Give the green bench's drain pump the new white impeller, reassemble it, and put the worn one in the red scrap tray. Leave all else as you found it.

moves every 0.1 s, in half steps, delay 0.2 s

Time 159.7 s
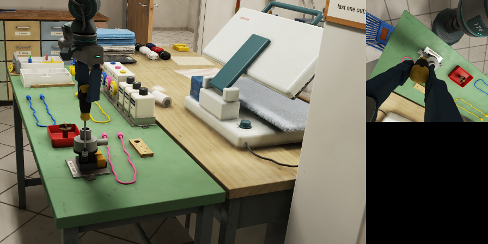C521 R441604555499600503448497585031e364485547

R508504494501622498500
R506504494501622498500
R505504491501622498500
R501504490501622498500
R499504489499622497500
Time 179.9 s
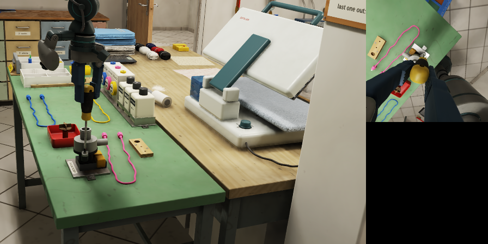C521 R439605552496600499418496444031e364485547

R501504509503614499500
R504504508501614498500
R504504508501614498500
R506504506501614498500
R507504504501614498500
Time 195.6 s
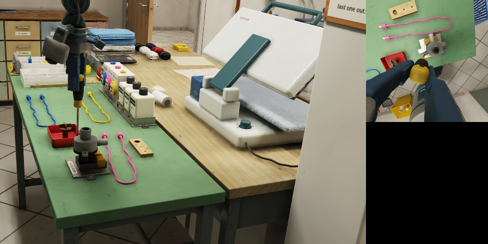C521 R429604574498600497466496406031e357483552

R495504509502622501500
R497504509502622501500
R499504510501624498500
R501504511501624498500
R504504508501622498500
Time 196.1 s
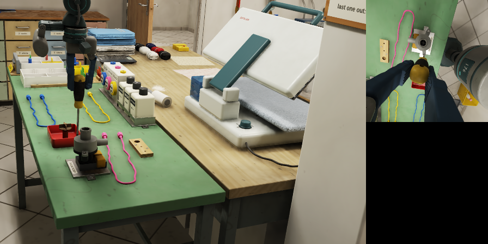C521 R428604577496600501401496489031e357483552

R506504506503622499500
R507504504503622499500
R508504503501622498500
R508504501501622498500
R508504496501622498500
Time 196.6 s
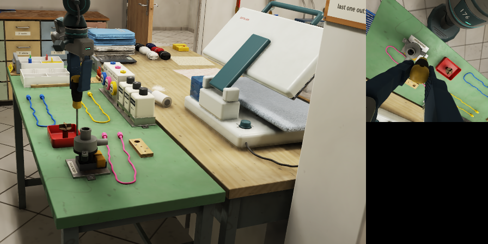C521 R430604579499600504446497584031e357483552

R508504494503622499500
R507504492501624498500
R505504491500624500500
R503504491500622500500
R501504490500622500500
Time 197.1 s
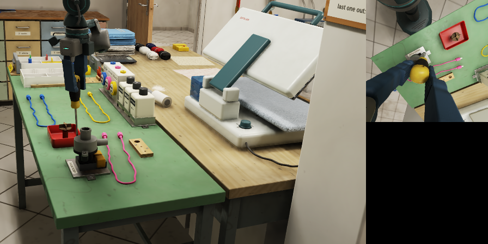C521 R432604578503600503552496585031e357483552

R499504489500622500500
R496504488500622500500
R495504490500614500500
R494504494500574500500
hold
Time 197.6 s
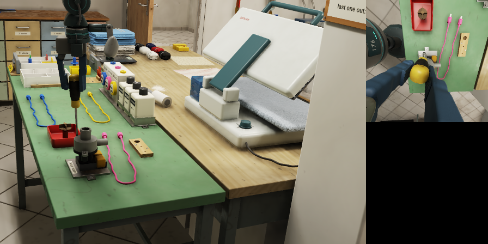C521 R433604575504600499600496494031e357483552

R496504499500506500500
hold
R498502499
R498494499
R498488499498494499500
R497486503498452499500
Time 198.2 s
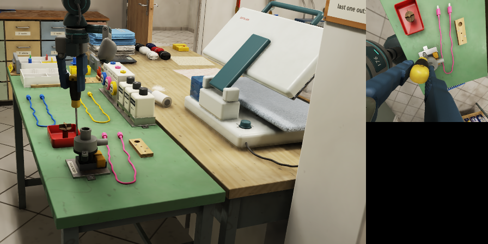C521 R432604575503600498598496482031e357483552

R497492508500406500500
R499496510500384500500
R499498510500380500500
R495498509500380500500
R493498508502380501500
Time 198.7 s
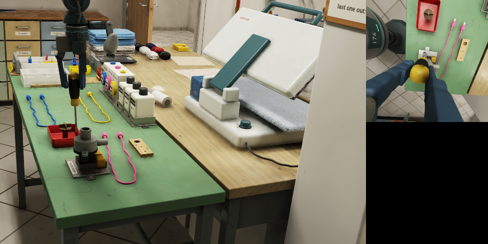C521 R433603576504600500588496548031e356483552

R491496508502380501500
R490496505500380500500
R489498502498380499500
R487498502498380499500
R487498500499380502500
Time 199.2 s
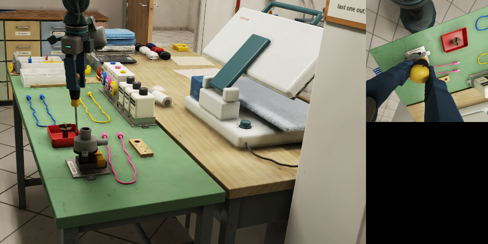C521 R431603578502600504496496600031e356483552

R489498496499380502500
R489498494500380500500
R490498492498380499500
R492496491498380499500
R495498490498380499500
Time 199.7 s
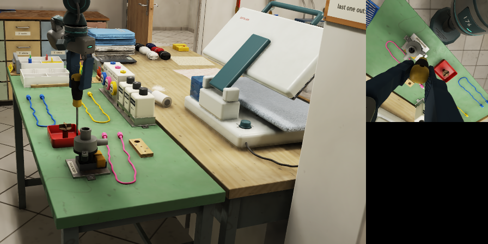C521 R428603578497600503409496541031e356483552

R495498490500380500500
R497498490498380499500
R499498489498380499500
R503498491498380499500
R505498491498380499500
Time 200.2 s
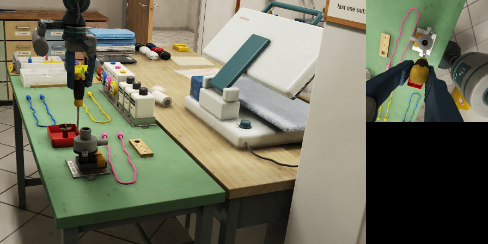C521 R428603575497600499423497436031e356483552

R506498494498388499500
R503506497500428500500
R498512499500482500500
R493508502501546498500
R490504505501594498500
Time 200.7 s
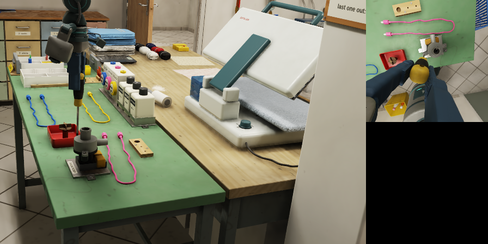C521 R429604574498600496499496400031e357483552

R492504506502616501500
R493504508502622501500
R495504509502624501500
R497504509501622498500
R499504510501622498500
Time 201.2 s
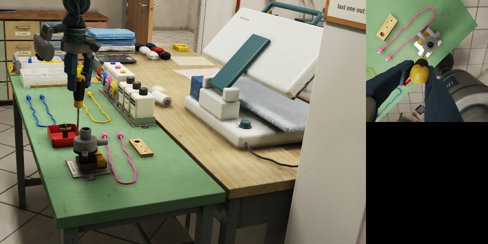C521 R428604575496600499422496438031e357483552

R501504509501622498500
R504504508503622499500
R506504506503622499500
R507504504501624498500
R508504503501624498500
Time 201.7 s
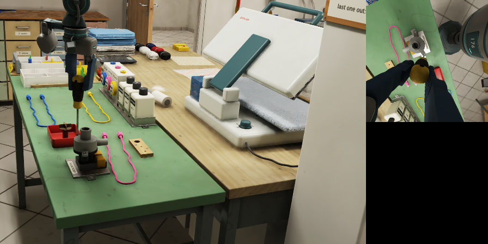C521 R428604578497600503410496543031e357483552

R509504499501622498500
R508504496503622499500
R508504494501622498500
R506504494500622500500
R504504493500622500500
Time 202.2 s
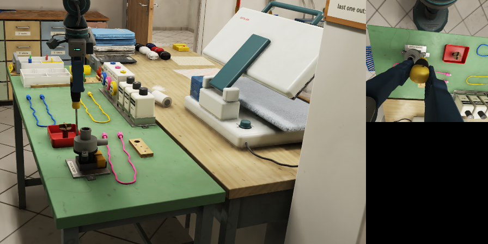C521 R431604578501600504499496600031e357483552

R503504491500622500500
R499504489501622498500
R498504489500624500500
R496504488500624500500
R495504490500614500500
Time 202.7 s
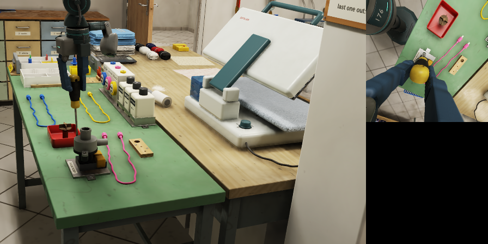C521 R433605576504600501589496545031e357483552

R494504494500572500500
R497504497500528500500
hold
hold
R496494499
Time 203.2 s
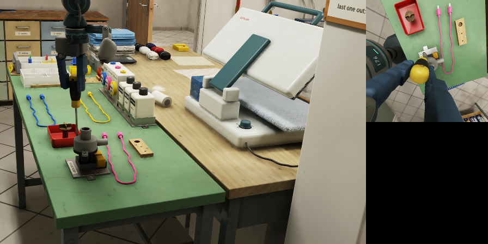C521 R432605575504600498598496482031e357483552

R496488499500494500500
R499486504500452500500
R499492508500406500500
R499496510500384500500
R497498509500380500500
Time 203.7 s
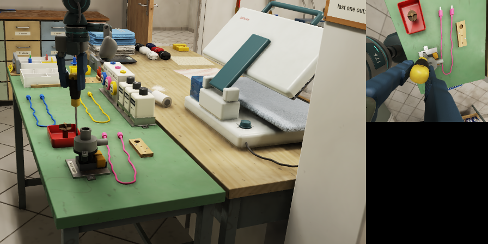C521 R433603575504600499600496506031e356483552

R495498509500380500500
R493498508500380500500
R491498508500380500500
R488496504500380500500
R486496504500380500500
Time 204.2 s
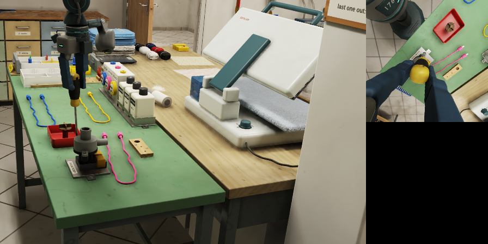C521 R432603578503600503539496592031e356483552

R487498502500380500500
R490498499499380502500
R491498497499380502500
R489498494500380500500
R490498492498380499500
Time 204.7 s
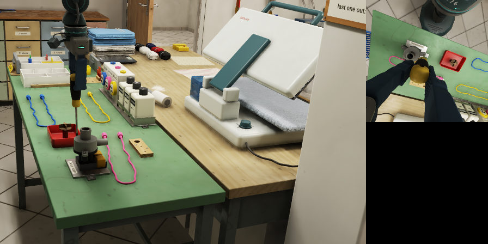C521 R429603578498600504435496576031e356483552

R491496490498380499500
R495498490498380499500
R497498490500380500500
R498498489498380499500
R499498489498380499500
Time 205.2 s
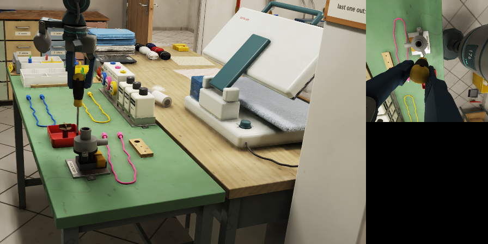C521 R428603576496600501403496475031e356483552

R503498491498380499500
R506498494498380499500
R506498494500388500500
R501506496500428500500
R499512497501482498500
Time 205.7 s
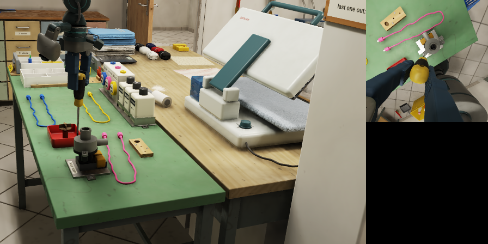C521 R429603574498600496479496402031e356483552

R495510503501546498500
R492504506500594500500
R491504508500618500500
R493504508503622499500
R495504509503622499500
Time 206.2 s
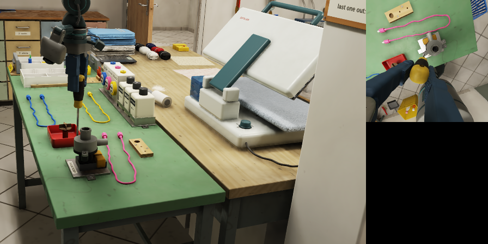C521 R428605574497600497456496410031e357483552

R497504509501622498500
R499504510501622498500
R501504509501622498500
R504504506503624499500
R507504504503624499500
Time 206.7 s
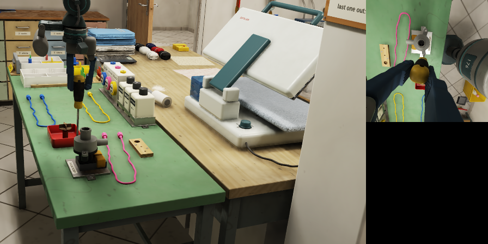C521 R428605577497600501400497499031e357483552

R507504504501622498500
R508504503501622498500
R508504501501622498500
R507504498501622498500
R508504496500622500500
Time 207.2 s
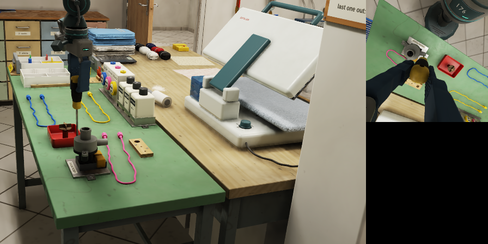C521 R430605579500600504456496590031e357483552

R506504494500622500500
R505504491500624500500
R501504490501624498500
R499504489501622498500
R499504489500622500500
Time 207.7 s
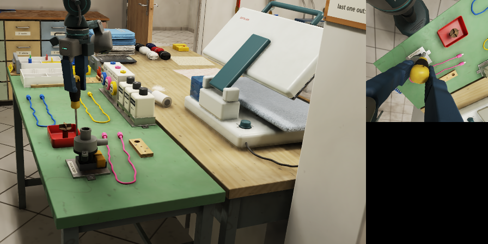C521 R432605577503600502561496579031e357483552

R498504489502622501500
R495504490502614501500
R494504494500574500500
hold
R498504499500506500500
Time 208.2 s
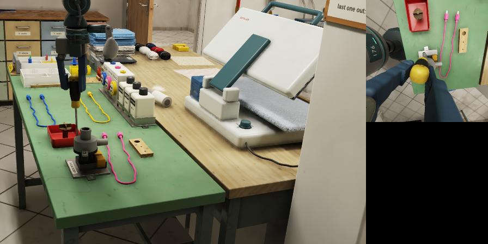C521 R433605575504600498599496487031e357483552

hold
R496502499
R496494499
R496488501500492500500
R499486504500452500500
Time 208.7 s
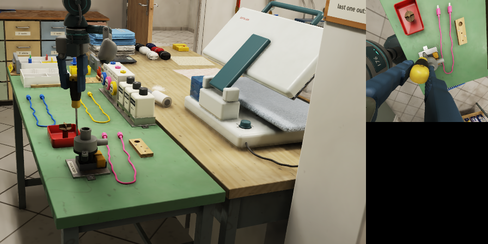C521 R432605575504600498598496481031e357483552

R500492506500406500500
R499496510500384500500
R497498509500380500500
R495498509500380500500
R493498508500380500500
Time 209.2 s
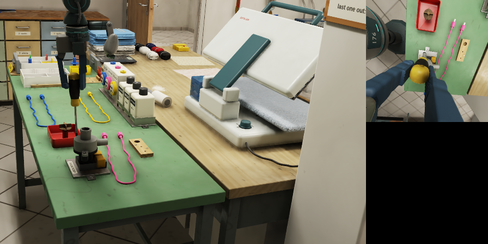C521 R433603576504600501588496548031e356483552

R491498508500380500500
R490498505500380500500
R489496502500380500500
R487496502499380502500
R485498499499380502500
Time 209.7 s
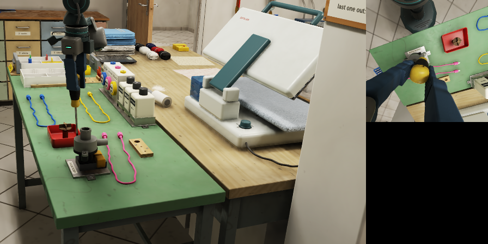C521 R431603578502600504496496600031e356483552

R489498496500380500500
R489498494500380500500
R490498492498380499500
R492498491498380499500
R495498490498380499500
